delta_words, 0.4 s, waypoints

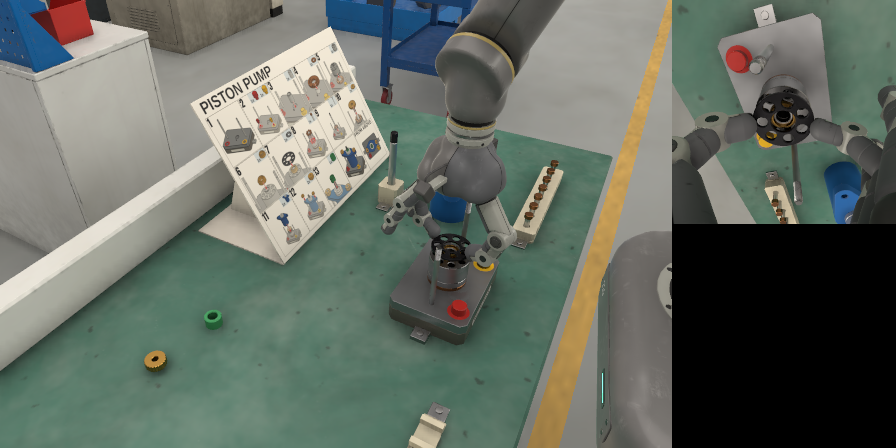R 165 502 600, 0 100 0, -69 0 73, 49, tips 0 -37 160, 30 97 176, 0 35 161, -30 100 174. Base. Camera 609, -1 61 79, 100 1 0

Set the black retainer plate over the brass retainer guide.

R down 5 close 15t500510496i500500500m500486495r500500500
